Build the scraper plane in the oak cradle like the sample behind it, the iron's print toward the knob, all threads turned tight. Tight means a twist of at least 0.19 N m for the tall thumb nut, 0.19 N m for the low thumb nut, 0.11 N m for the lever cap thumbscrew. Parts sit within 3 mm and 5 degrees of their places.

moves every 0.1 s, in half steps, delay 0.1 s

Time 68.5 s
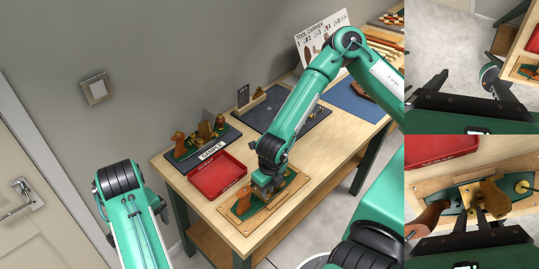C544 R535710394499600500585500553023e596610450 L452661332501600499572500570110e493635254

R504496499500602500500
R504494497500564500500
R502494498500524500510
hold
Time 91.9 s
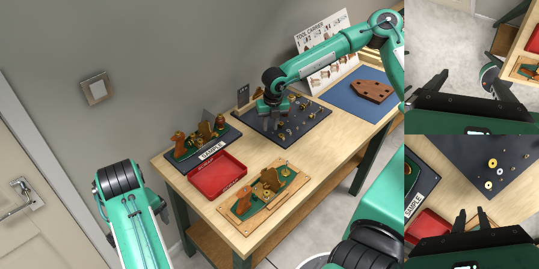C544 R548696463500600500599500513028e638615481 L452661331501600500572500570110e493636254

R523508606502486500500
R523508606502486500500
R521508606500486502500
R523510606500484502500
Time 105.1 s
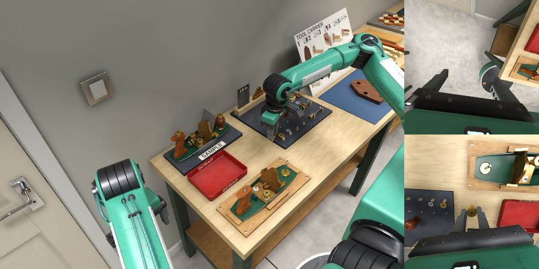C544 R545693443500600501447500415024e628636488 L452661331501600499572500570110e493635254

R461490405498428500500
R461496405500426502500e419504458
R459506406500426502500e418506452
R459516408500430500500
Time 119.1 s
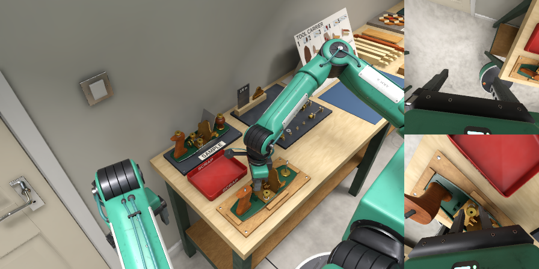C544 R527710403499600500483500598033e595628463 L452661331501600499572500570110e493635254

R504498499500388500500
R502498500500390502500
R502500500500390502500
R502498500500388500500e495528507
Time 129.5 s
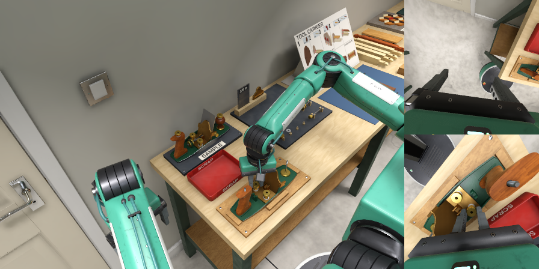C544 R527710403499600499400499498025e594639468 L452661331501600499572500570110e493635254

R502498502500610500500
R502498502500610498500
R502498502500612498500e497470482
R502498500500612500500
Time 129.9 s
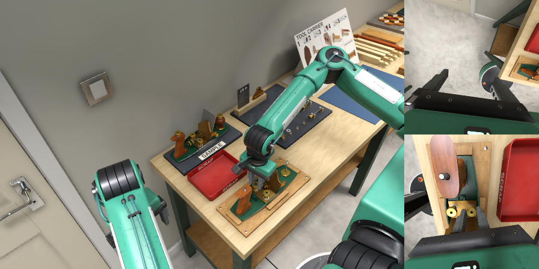C544 R527710403499600499431500573025e594634466 L452661331501600499572500570110e493635254

R502498500502612500500
R502496500500610500500
R502496500500610500500
R502496500500612500500
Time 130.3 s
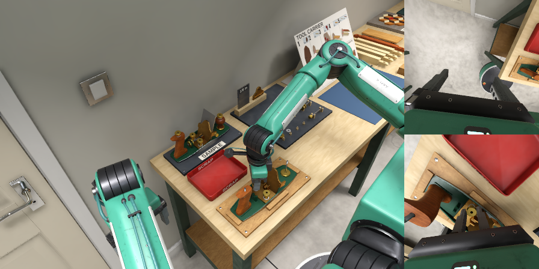C544 R527710403499600500508500600025e595627463 L452661332501600499572500570110e493635254

R502496500500612500500e499462474
R502496500500610500500
R502496500500610500500
R502496500500612500500
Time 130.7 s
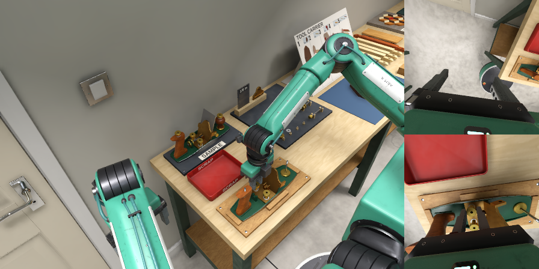C544 R527710403499600500580501561025e595619458 L452661331501600499572500570110e493635254

R502496500500612500500
R502496500500604500500
R502496500500564500500
R502496500500522500510
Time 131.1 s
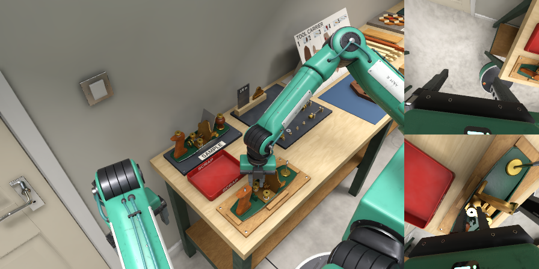C544 R527710403499600500599501483025e596610451 L452661331501600499572500570110e493635254

R502496500500504500509
hold
hold
R502498500500492500500
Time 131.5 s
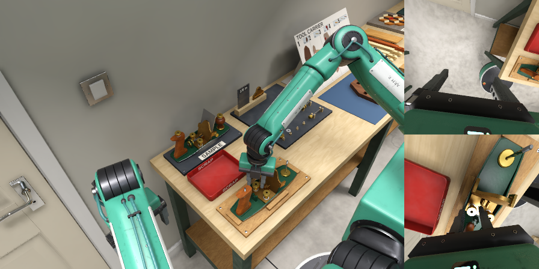C544 R527710403499600500596501473034e596609450 L452661331501600499572500570110e493635254

R502498500500454500500
R504498501500416500500
R504500501500400500500
R504500499500396500500e494536525
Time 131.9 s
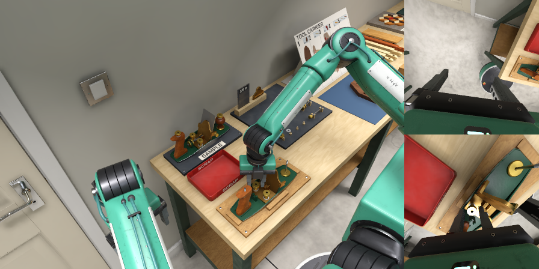C544 R527710403499600500600501505034e596613453 L452661331501600500572500570110e493635254

R502498500500396500500
R502498500500396502500
R502500500500396502500
R504500499500396502500
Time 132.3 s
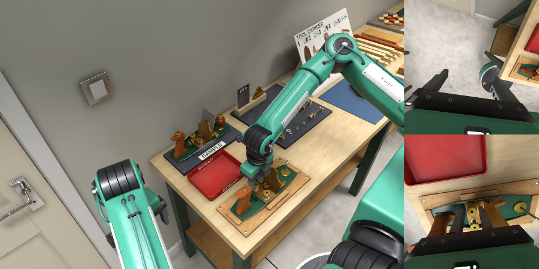C544 R527710403499600500559501581034e595623460 L452661331501600499572500570110e493635254

R504498501500396500500
R502498502502396500500e494528511
R502500500500396500500
R502500498500396500500
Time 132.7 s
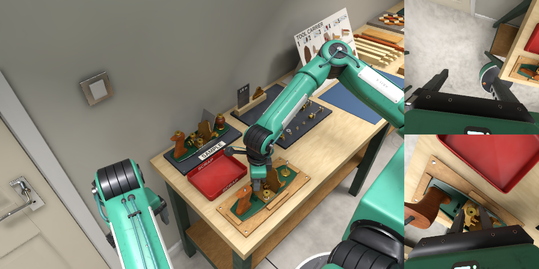C544 R527710403500600500495500600034e595628463 L452661332501600499572500570110e493635254

R504500499500396500500
R502498502500396502500e497524509
R504498501500396502500
R504498499500396500500
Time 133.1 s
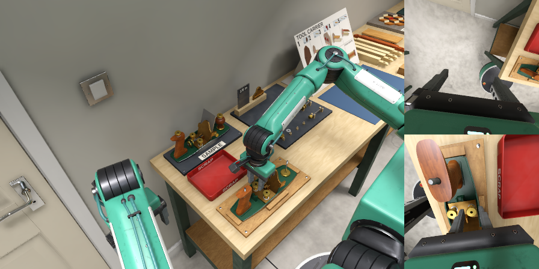C544 R527710403499600500419499559034e594635466 L452661331501600499572500570110e493635254

R502500500500398500500
R500500500500398500500
R502498500500396500500e496520503
R504498499500396500500
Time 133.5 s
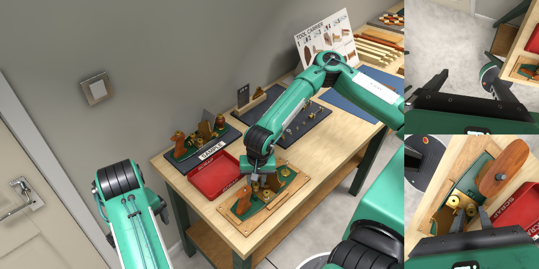C544 R527710403499600500400499495034e594640468 L452661331501600499572500570110e493635254

R504498499500396500500
R504500499500396500500
R502498500500396500500e499516504
R502498500500402500500
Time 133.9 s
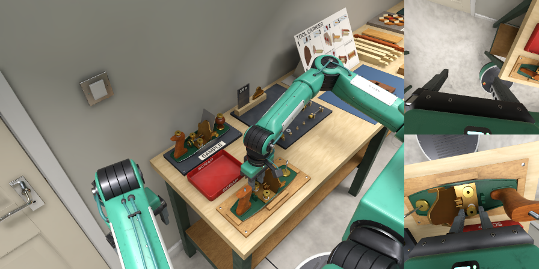C544 R527710403499600500433499426034e594644469 L452661331501600499572500570110e493635254

R502498500500440500500
R502500500500478500500
hold
hold
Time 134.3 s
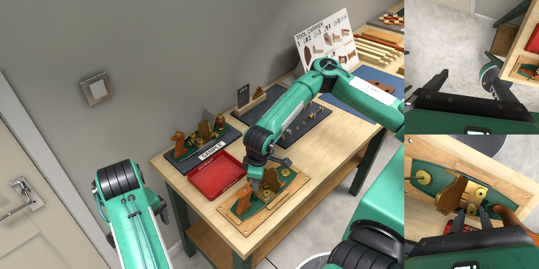C544 R527710403500600500474500403034e593646469 L452661331501600499572500570110e493635254

R504498501500502500466
hold
hold
hold
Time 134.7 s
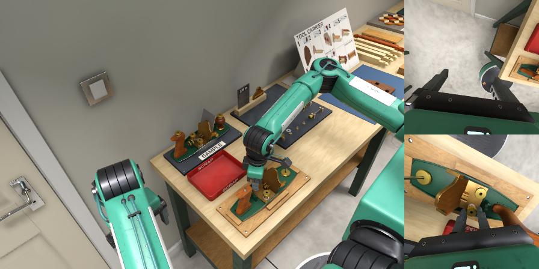C544 R527710403500600500474500404025e593646469 L452661331501600499572500570110e493635254

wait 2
R502498500500544500500
R502498500500590500500
R502498500500606500500e499478492
R502498500500606500500
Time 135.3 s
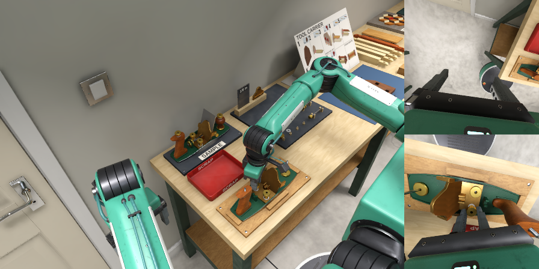C544 R527710403500600499444499417025e593645469 L452661331501600499572500570110e493635254

R502498500502608500500
R502498500502608500500
R502498500500608500500
R502498500500606500500
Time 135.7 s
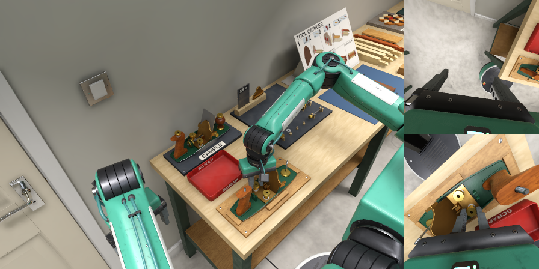C544 R527710403499600500400499494025e594639468 L452661331501600499572500570110e493635254

R502496500500606500500e500474490
R502496500500608500500
R502496500500608500500
R502496500500608500500
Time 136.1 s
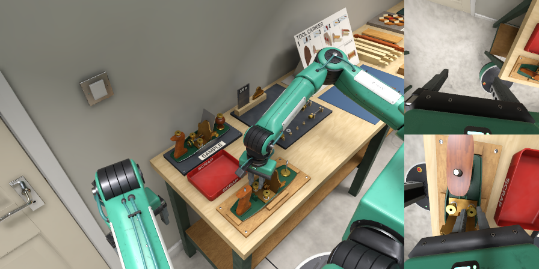C544 R527710403499600500420500560025e594635466 L452661331501600499572500570110e493635254

R502496500500608500500
R502496500500606500500e499470484
R502496500500606500500
R502496500500608500500
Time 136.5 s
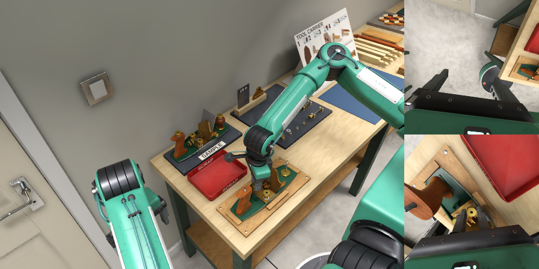C544 R527710403499600500488500599025e594629464 L452661331501600499572500570110e493635254

R502496500500608500500
R502496500500608500500
R502496500500608500500e500464476
R502496500500608500500
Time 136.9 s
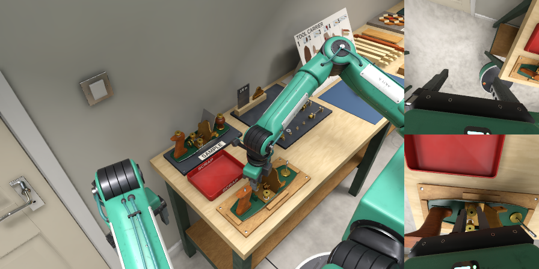C544 R527710403500600500571500570024e595620458 L452661332501600499572500570110e493635254

R502496500500608500500
R502496500500600500500
R502496500500564500500
hold
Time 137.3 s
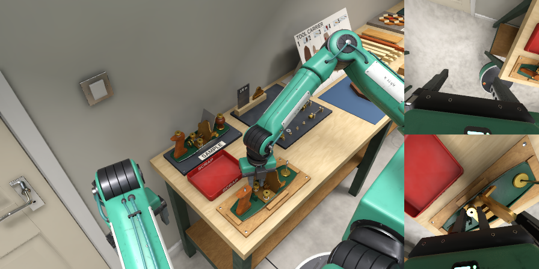C544 R527710403500600500599500510025e595614454 L452661331501600499572500570110e493635254

hold
hold
R502496500500502502510
R502496500500502502509
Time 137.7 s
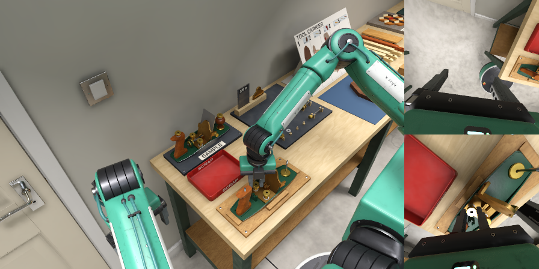C544 R527710403500600500600500500024e595613453 L452661331501600499572500570110e493635254

R502498500500500500500
hold
R502492502
R504478501
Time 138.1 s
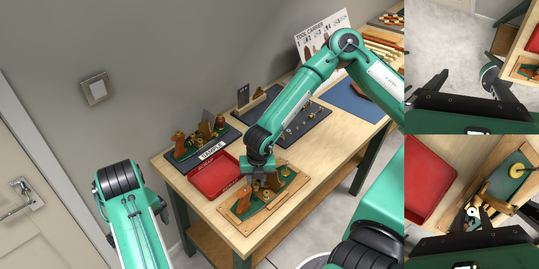C544 R527710403499600500600501500033e595613453 L452661331501600499572500570110e493635254

R507456503500498500500
R510436508500494500500
R519428525500488502507
R533436547498478502500
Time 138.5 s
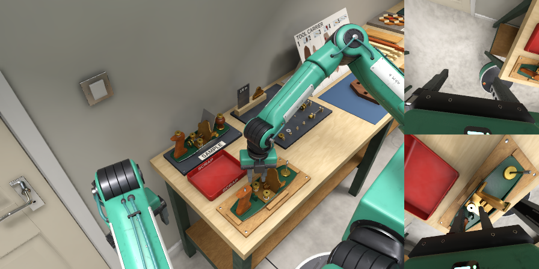C544 R528699404499600500600501503034e602608456 L452661331501600499572500570110e493635254

R545454569498464502500
R554480584498450502500
R559496589499442504500
R561504591499438504500e582534571
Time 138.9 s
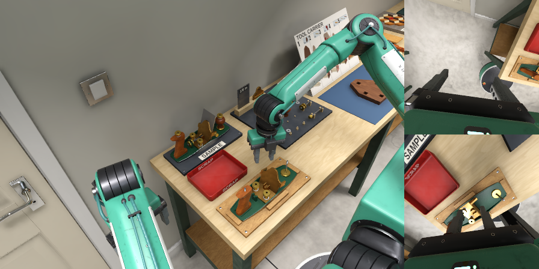C544 R536692418497600499596503527040e614609466 L453661331501600500572500570110e493635254

R561508591499438504500e585538564
R559510589501438506500e586544558
R559510591501438506500e589546553
R561508591501438506500
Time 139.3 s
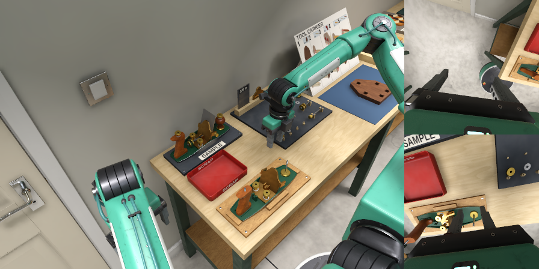C544 R549693438495600496573506568040e633618481 L452661331501600500572499570110e493635254

R561508591501438506500
R559508591501438506500
R559508591503438508500
R559508589503438508500e584540515
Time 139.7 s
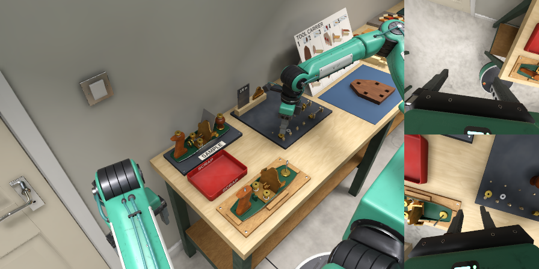C544 R561695458493600494535508593040e654629490 L452661331501600500572500570110e493635254

R559508589503438508500e579536508
R559508589504438509500e576540505
R559508591504440509500e571540501
R559508591504440509500e565538499
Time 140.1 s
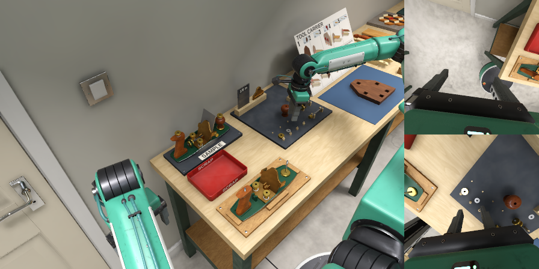C544 R574698478490599492488507599040e673638493 L452661331501600500572499570110e493636254

R559510591506440509500e556534496
R559510591505444507500e550532495
R556512583503456508500e538528495
R548518575503470506500e530520495
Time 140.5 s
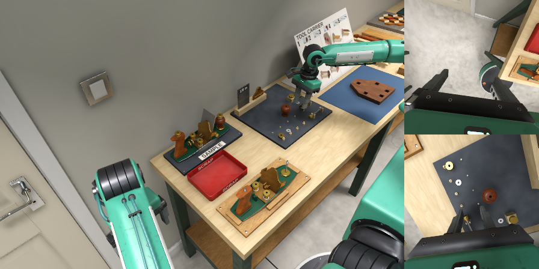C544 R586700498487599490447502585040e686645492 L453661332501600499572500570110e493635254

R537524556503484504500
R524530534502492502500
R513528518
R505520507
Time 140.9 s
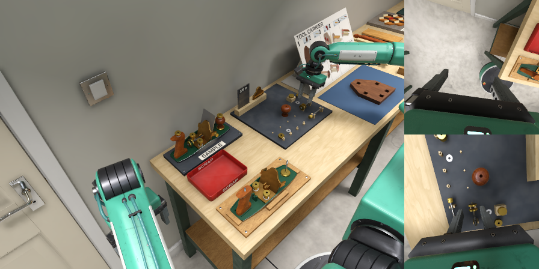C544 R594706512486598489435499576040e692650491 L453661332501600499572500570110e493635254

R502512500
hold
hold
hold
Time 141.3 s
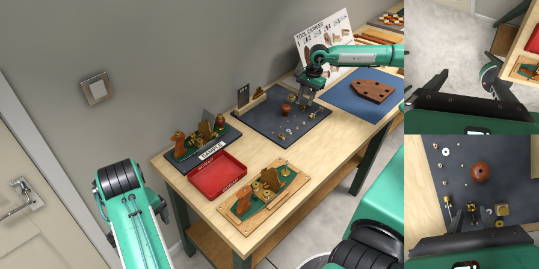C544 R595708512486599489435499576040e692651491 L453661332501600499572500570110e493635254

hold
hold
R500498498
hold
R500498500
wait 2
